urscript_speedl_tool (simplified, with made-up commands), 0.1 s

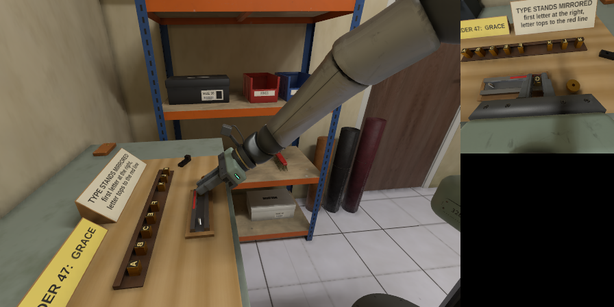R -81 323 456, -82 57 -8, -10 0 100, 18. Camera 376, -1 44 90, 100 2 0

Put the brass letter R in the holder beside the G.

speedl(in_tool([0.076, 0.009, -0.041, 0.00, 0.00, 0.00]), a=5)
rq_move(189)
